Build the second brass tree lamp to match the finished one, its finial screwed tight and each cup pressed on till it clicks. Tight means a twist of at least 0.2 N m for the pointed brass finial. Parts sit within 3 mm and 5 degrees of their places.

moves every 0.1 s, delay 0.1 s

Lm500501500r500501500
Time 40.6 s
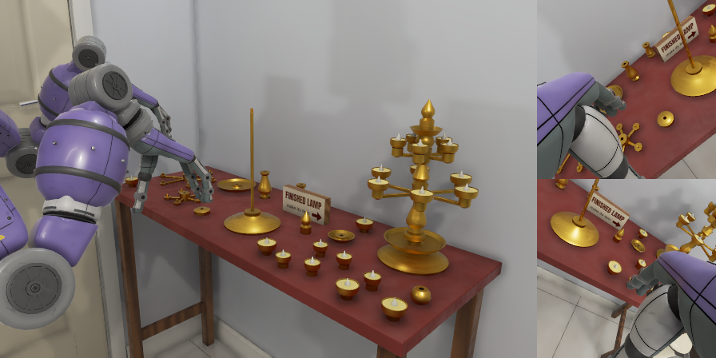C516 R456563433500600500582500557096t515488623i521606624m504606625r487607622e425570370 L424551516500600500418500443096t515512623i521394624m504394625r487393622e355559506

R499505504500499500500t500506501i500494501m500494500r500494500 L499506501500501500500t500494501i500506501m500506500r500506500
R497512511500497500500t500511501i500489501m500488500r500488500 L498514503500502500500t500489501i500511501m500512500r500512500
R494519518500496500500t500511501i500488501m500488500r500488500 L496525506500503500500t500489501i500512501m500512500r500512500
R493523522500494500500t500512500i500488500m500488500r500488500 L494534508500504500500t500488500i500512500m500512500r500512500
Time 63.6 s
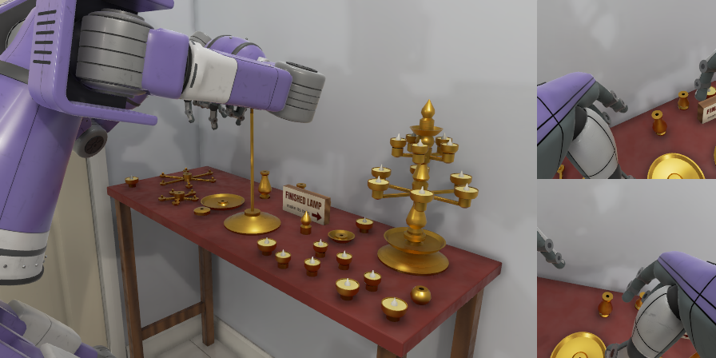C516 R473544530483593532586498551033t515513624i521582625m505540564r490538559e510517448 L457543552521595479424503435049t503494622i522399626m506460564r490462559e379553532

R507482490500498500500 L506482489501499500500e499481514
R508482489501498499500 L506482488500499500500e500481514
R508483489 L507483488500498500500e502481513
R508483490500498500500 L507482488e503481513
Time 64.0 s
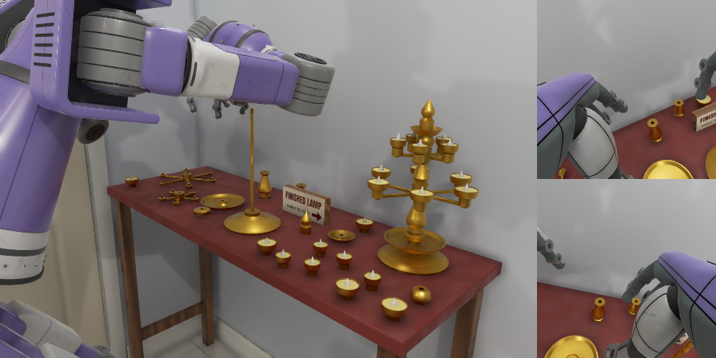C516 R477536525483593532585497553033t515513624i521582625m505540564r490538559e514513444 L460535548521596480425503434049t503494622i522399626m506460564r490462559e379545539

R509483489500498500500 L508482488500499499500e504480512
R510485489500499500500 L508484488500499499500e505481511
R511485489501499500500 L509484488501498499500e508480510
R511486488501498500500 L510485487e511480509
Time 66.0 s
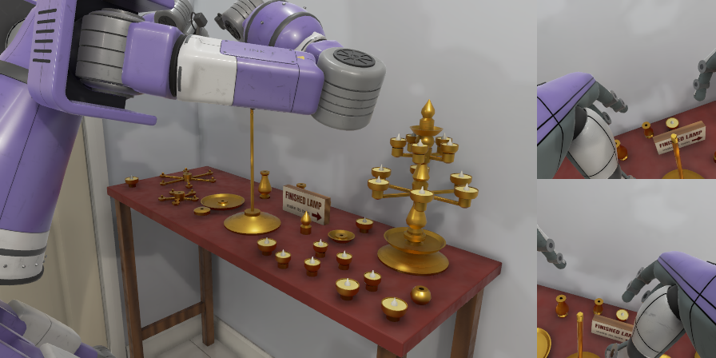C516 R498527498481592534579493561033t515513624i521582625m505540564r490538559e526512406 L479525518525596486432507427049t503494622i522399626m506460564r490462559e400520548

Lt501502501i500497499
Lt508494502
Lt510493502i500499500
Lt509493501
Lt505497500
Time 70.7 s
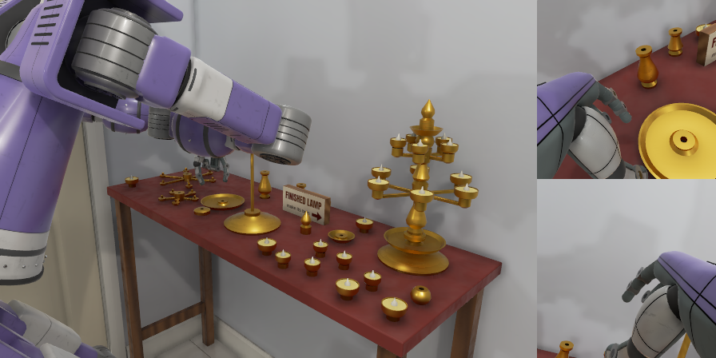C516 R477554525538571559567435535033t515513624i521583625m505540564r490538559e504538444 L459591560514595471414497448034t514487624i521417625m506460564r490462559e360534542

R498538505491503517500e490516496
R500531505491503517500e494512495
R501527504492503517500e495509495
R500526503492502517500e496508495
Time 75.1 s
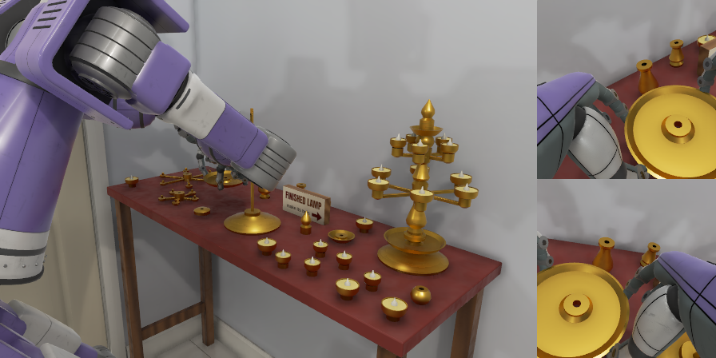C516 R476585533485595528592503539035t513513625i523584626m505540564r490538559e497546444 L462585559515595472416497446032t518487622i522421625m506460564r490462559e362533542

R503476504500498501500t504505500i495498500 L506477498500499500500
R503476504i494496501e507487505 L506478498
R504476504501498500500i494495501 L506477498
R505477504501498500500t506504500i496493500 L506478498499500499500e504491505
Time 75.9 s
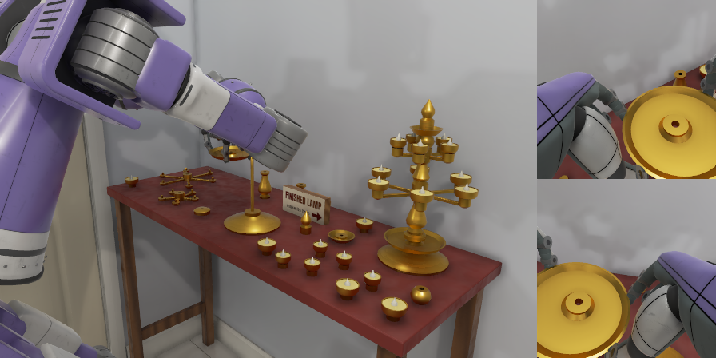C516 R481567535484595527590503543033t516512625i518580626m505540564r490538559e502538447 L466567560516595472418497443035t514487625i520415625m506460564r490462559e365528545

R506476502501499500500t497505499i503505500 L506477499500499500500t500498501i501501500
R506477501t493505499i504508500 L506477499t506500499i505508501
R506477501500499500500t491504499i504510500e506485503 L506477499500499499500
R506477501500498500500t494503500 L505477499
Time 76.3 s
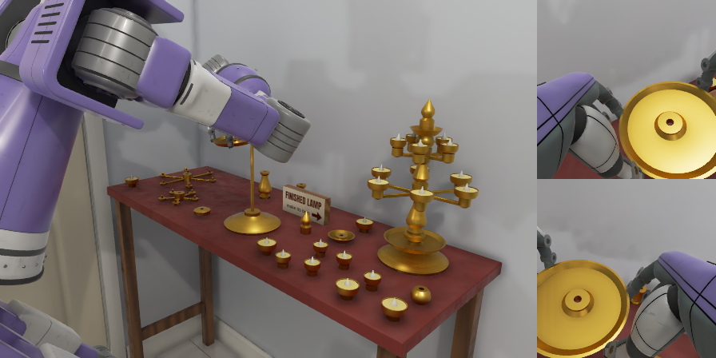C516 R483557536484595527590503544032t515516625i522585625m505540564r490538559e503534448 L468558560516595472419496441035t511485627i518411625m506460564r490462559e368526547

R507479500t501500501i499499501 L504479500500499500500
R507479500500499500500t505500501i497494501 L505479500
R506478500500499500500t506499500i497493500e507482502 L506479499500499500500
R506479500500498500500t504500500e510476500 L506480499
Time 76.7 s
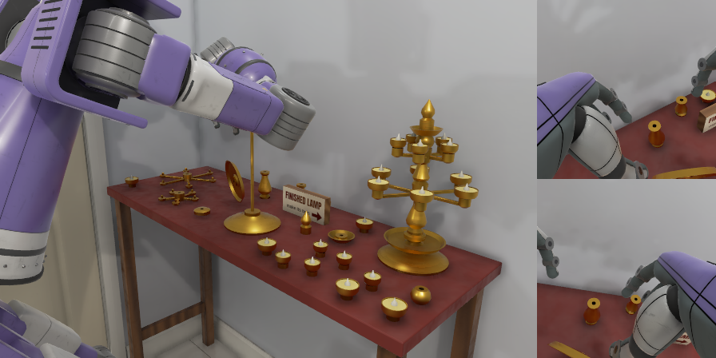C516 R486548536483595527589503546031t513518625i523587626m505540564r490538559e506528449 L471548560517594472420497440031t515485626i522417625m506460564r490462559e371523548

R507479500e508478500 L506479499500499500500
R507480499499499500500e507479499 L505480499500498500500
R507480499499499500500e508477498 L505480498
R507479499500499500500e507481497 L506479498499499500500
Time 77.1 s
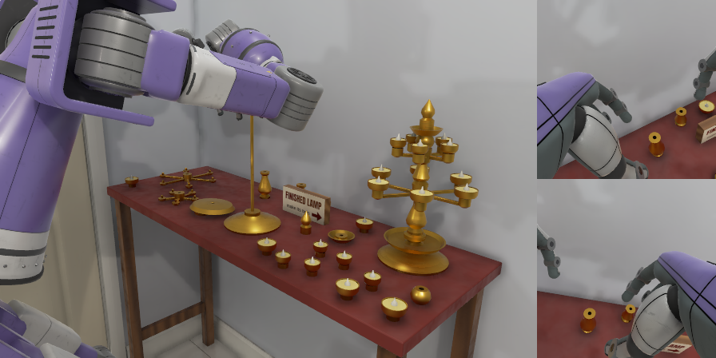C516 R488539536483595526588503548029t517517625i521583625m505540564r490538559e509519449 L473539559518594472421497439031t515485625i522417625m506460564r490462559e375521549

R507479498500499500500 L506479498499499500500
R507480498500499500500 L506480498500499500500
R507480498500499500500 L506480497500499500500
R507480497500498500500 L507480496500499500500
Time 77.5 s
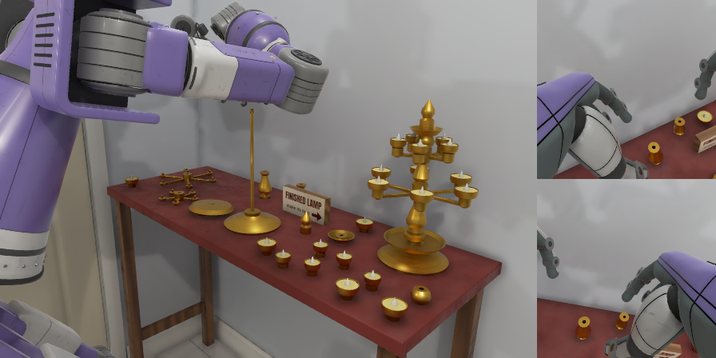C516 R491530535482595526587503549029t517517625i521583625m505540564r490538559e511512448 L475530558518594472422497437031t515485625i522417625m506460564r490462559e380518551

R508479497 L507480496500498500500
R508480496500499500500 L507481495
R508481495500499500500 L507481495500499500500
R509480495500499500500 L507480494
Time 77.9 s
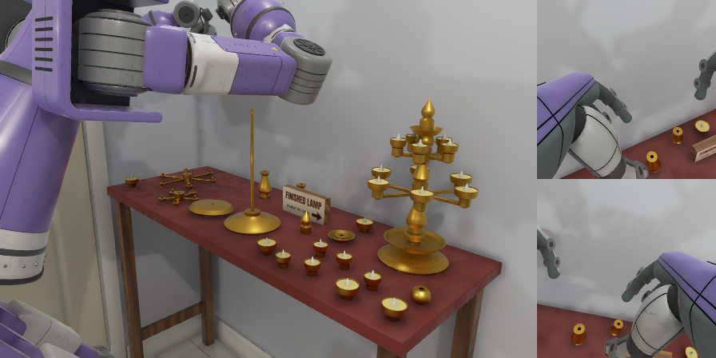C516 R495522534482595525586503551029t517517625i521583625m505540564r490538559e513508447 L478522557519594472423496436031t515485625i522417625m506460564r490462559e385514551

R509481494500499500500 L507481493500499500500
R509481494500499500500e504486495 L508482493500499500500
R509482492500498500500 L508482492500498500500
R508483491 L508483489
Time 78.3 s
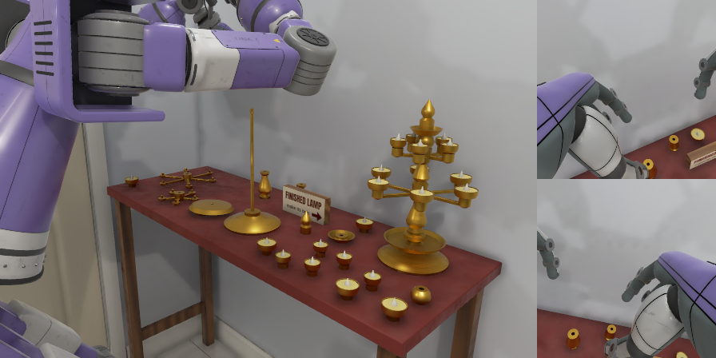C516 R498513531481595525585503552029t517517625i521583625m505540564r490538559e514503445 L482514554519594472424496435031t515485625i522417625m506460564r490462559e391510551

R509485488500499500500 L508485487500499500500
R509487486499499500500 L508487485500499500500
R508490483499498500500 L507489483500498499500
R508492481500498500500 L507492480e508492499
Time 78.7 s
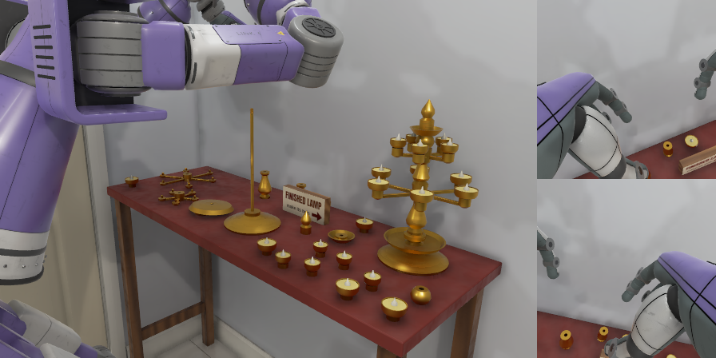C516 R502507526481595524584503554029t517517625i521583625m505540564r490538559e516500442 L485507549520594473426496433031t515485625i522417625m506460564r490462559e397507551

R508495481 L506495479500499500500
R506497481500499500500 L505497479500499500500
R504501480500498500500e509498479 L503501479500498500500
R502505480499498500500e509496477 L501505480
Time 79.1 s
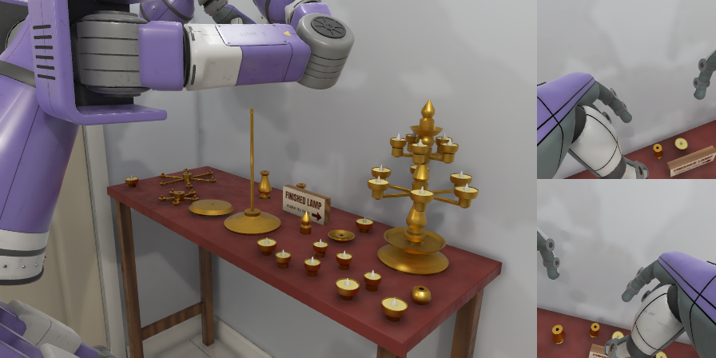C516 R505504518481595524583503556029t517517625i521583625m505540564r490538559e520500435 L488505540521594473427497432031t515485625i522417625m506460564r490462559e401504550

R500509482e507499480 L498510481500499500500
R497513484500498500500 L495513483500499500500
R495516486 L494516486499498500500
R494516487 L493517486
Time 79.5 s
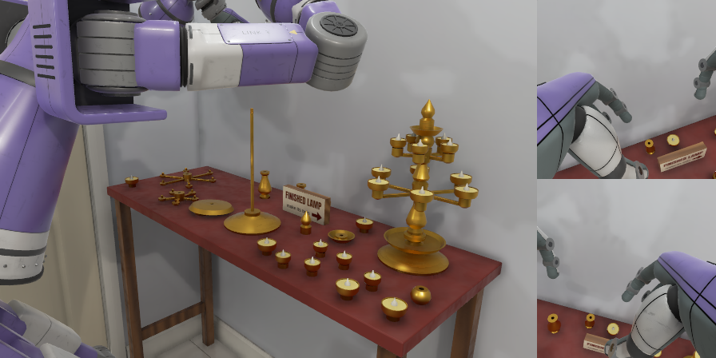C516 R505508510480595523581503558029t517517625i521583625m505540564r490538559e523501426 L487508532522594474429497430031t515485625i522417625m506460564r490462559e401506550

R494516488499499500500 L493517487500499500500
R494517488499498500500 L493517487
R494517488 L493517487500499501500
R494517488 L493516487
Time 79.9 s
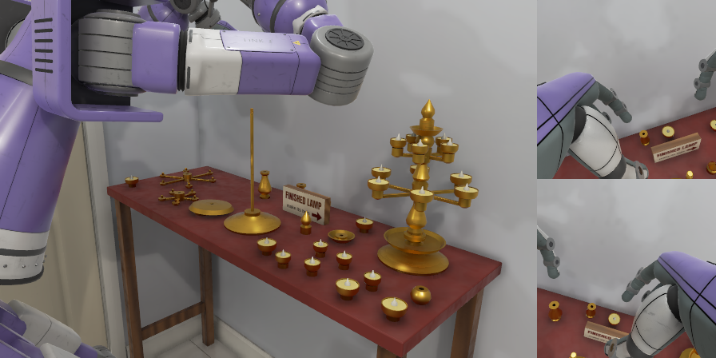C516 R503515504480595523580503560029t517517625i521583625m505540564r490538559e524505421 L484516526523594474430497428031t515485625i522417625m506460564r490462559e399511550

R494516488500499500500 L493516487499499500500
R495517489500498500500 L494517488499499500500
R496516491 L495517490500499500500
R497515494 L497515494
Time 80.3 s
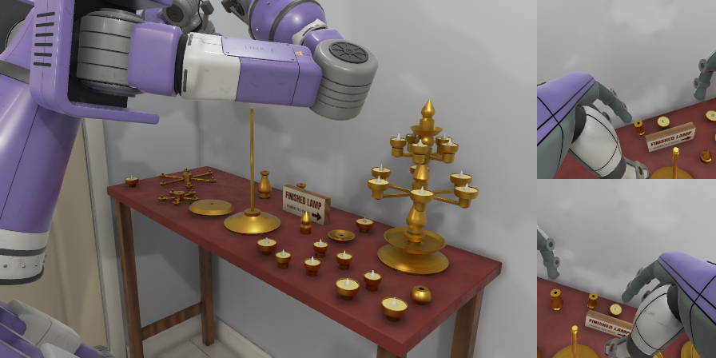C516 R500522499480595523579502561029t517517625i521583625m505540564r490538559e525510415 L481523520523594474432497427031t515485625i522417625m506460564r490462559e398515550

R499509497 L499509497
hold
hold
hold
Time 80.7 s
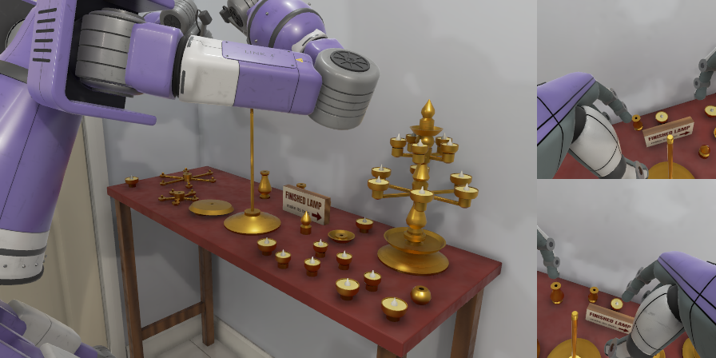C516 R499526498480595522579502561029t517517625i521583625m505540564r490538559e525513413 L480527518523594474432497427031t515485625i522417625m506460564r490462559e397517550

R504508496499499499500 L490500505501500501500
R510518492497498498500 L480502510502500502500
R516528487496497497500e501508474 L471507513504500504500
R520534483496496496500 L466514515505500505500
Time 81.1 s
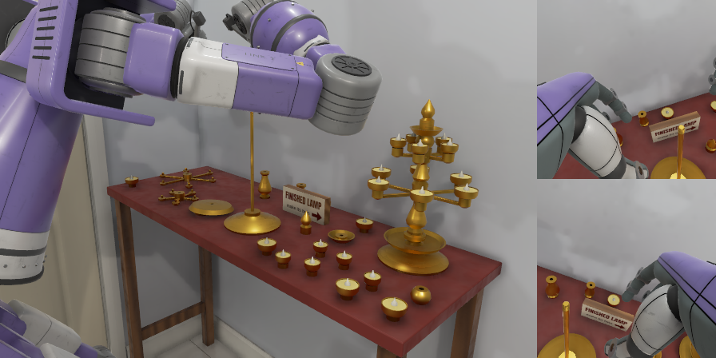C516 R504533494482597518577503563029t517517625i521583625m505540564r490538559e525515407 L473528522520595478432497427031t515485625i522417625m506460564r490462559e389517551

R522537481495496495500 L467524514505500505500
R523540480495496494500 L470534513505500505500
R523541480495496494500 L474540512505500505500e462506495
R523540480495495495500 L478542510505500505500e467505494
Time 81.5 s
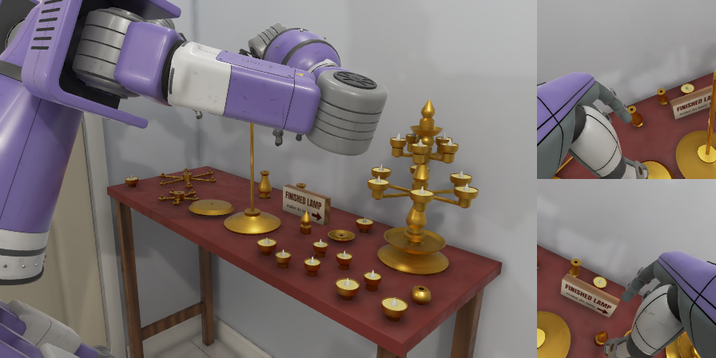C516 R512548487488599511574501567029t517517625i521583625m505540564r490538559e524519397 L461540528514598484432498427031t515485625i522417625m506460564r490462559e376519550

R523540480496495495500 L481544509505500505500
R523541480496496494500 L482546507505500505500
R521536482496497494500 L484546506506500504500
R519532484496497495500 L486546506506501504500
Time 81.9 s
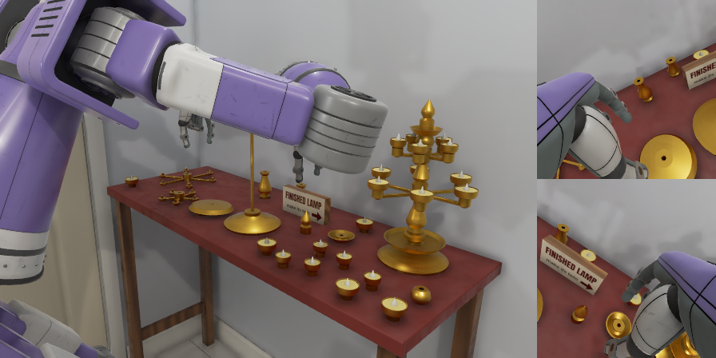C516 R522565478495600504569500572029t517517625i521583625m505540564r490538559e521522384 L452559531507599492432499426031t515485625i522417625m506460564r490462559e364522547

R515525488497497496500 L487543506505500504500
R509517492 L489538505504500504500
R504508496499499499500 L492528503503500503500
L494519502502500502500
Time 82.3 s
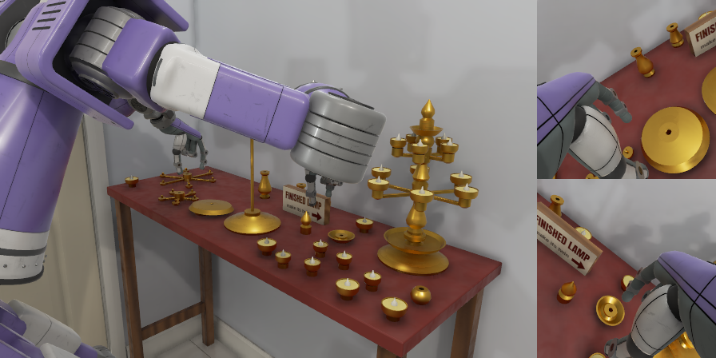C516 R528575473500600500567500574029t517517625i521583625m505540564r490538559e519524379 L447577534501600499432500427031t515485625i522417625m506460564r490462559e358527544

L497510501
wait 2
R500500500
hold
Lt500506500i500492499m500500505r500500501
Lt499523498i500476495m500492528r499501516
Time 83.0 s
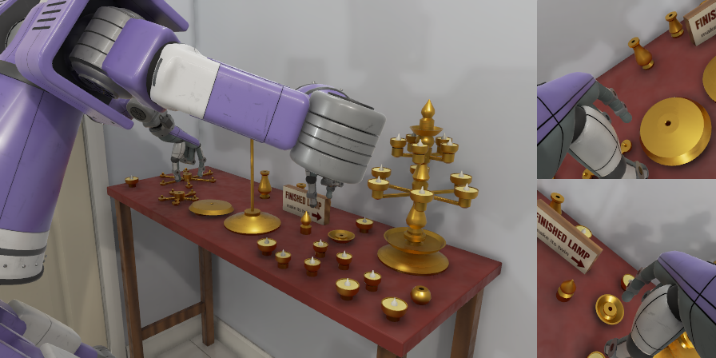C516 R528575473500600500566500575029t517517625i521583625m505540564r490538559e519524379 L446580534500600500432500427031t515485625i522417625m506460564r490462559e357528543

Lt499538492i500463488m499462549r498481546
Lt500540485i499464484m498426542r497434553
Lt500529484i499478488m499418517r498414531
Lt499516488i499488492m500444496r499431504
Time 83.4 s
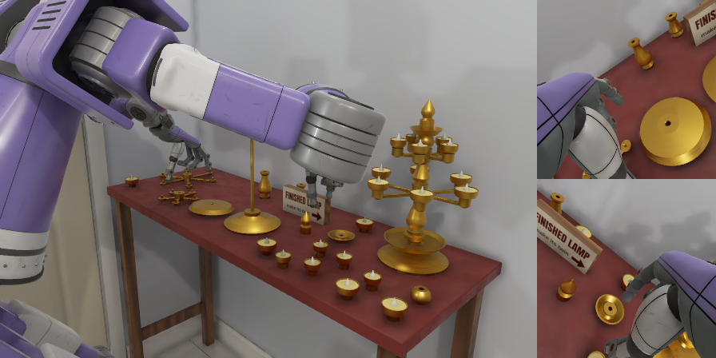C516 R528575473500600500566500575029t517517625i521583625m505540564r490538559e519524379 L446580534500600500432500427096t515520620i522383615m504427613r488446605e357528543

Lt500506494r501467491
Lt501503496m500493496r500484492
L501501500r500491495
L508505500500501500500t500501499e508503502
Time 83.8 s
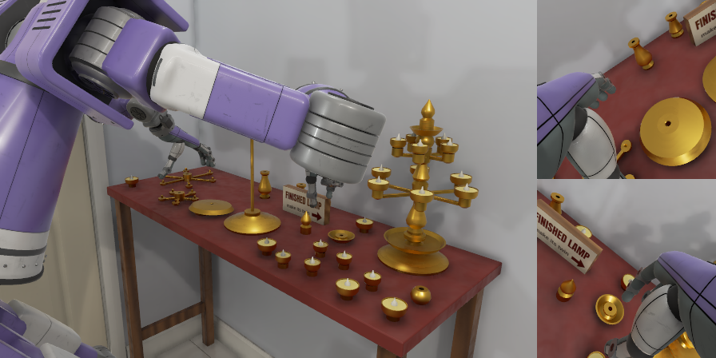C516 R528575473500600500566500575029t517517625i521583625m505540564r490538559e519524379 L446580534500600500432500427096t515536607i521371608m504371609r488375608e357528543

L516511499500502500500
L524516499500504500500
L528520498499504501500
L525520498500504501500
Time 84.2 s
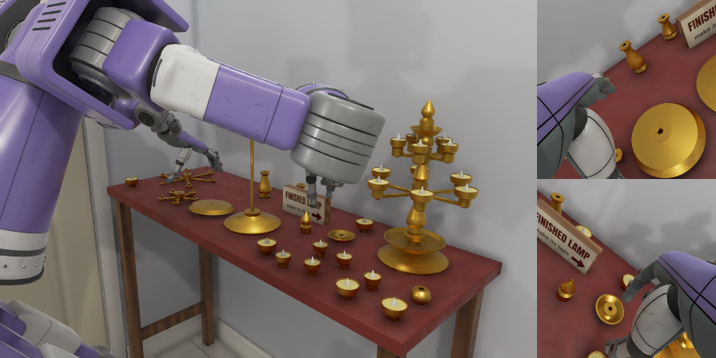C516 R528575473500600500566500575029t517517625i521583625m505540564r490538559e519524379 L452584534500600500429500429096t515536606i521371607m504370608r488369605e363532543

L521521498500503500500
L513522499500502500500
R500500500 L506523499
L502521500
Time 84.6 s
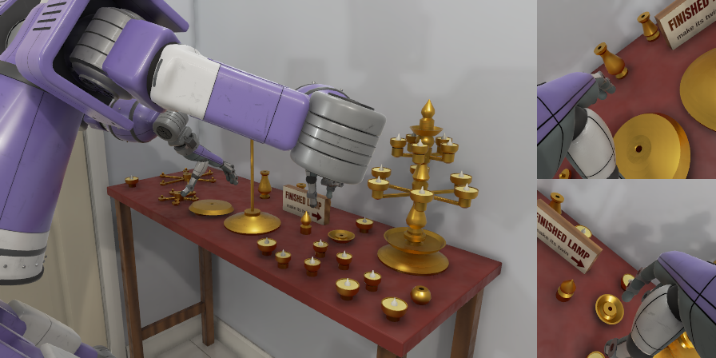C516 R528575473500600500566500575029t517517625i521583625m505540564r490538559e519524379 L461594533498600499426498432096t515536606i521371607m504370608r488369605e371539542

L500519500
L499516500e500503498
L500510500500500499500
L500505500
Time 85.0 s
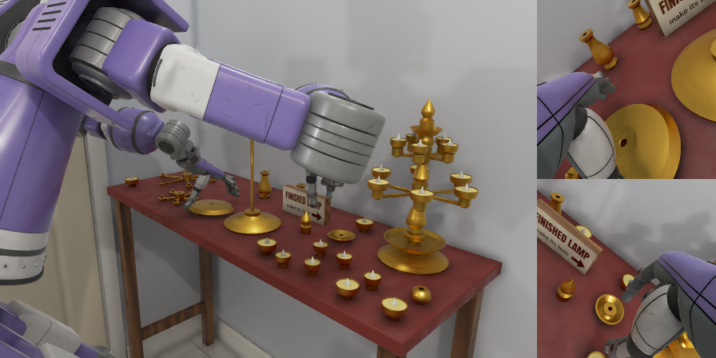C516 R528575473500600500566500575029t517517625i521583625m505540564r490538559e519524379 L461602533498600499426498433096t515536606i521371607m504370608r488369605e372542540

hold
L500500500
hold
Lt500497503i500503503m500502503r500503503
Lt500492507i500508507m500508507r500509507
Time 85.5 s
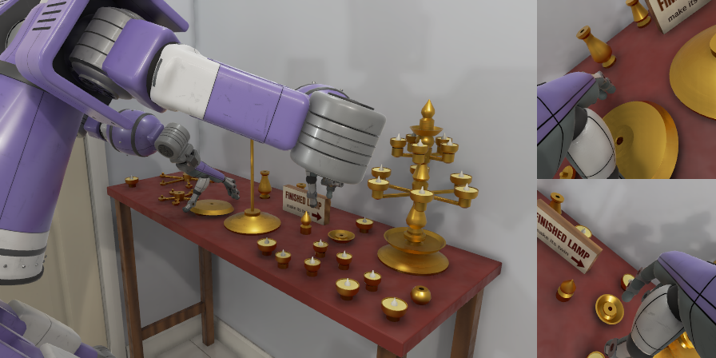C516 R528575473500600500566500575029t517517625i521583625m505540564r490538559e519524379 L461603533499600499426499433096t515536606i521371607m504370608r488369605e372542540

Lt500488509i500512510m500512510r500513510
Lt500489508i500513510m500512510r500513509
Lt500492505i500514509m500512508r500512508
Li500514508m500513508r500511507
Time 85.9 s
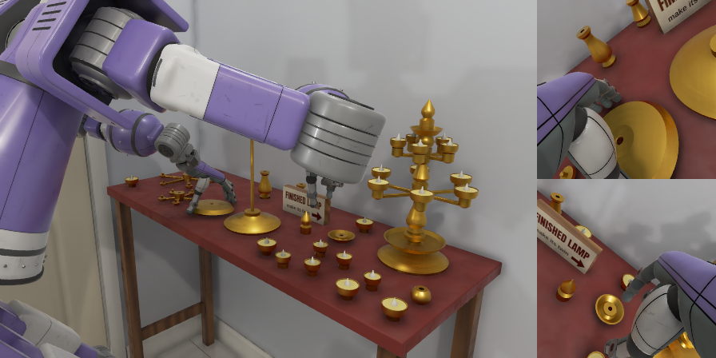C516 R528575473500600500566500575029t517517625i521583625m505540564r490538559e519524379 L461603533499600499426499432096t515524616i521384618m504382619r488383615e372542540

Lt500497502i500508504m500512505r500510505
Lt500496502i500502500m500506503r500504503
Lt500495503m500507501r500504501
Lt500494503i500501500m500502500
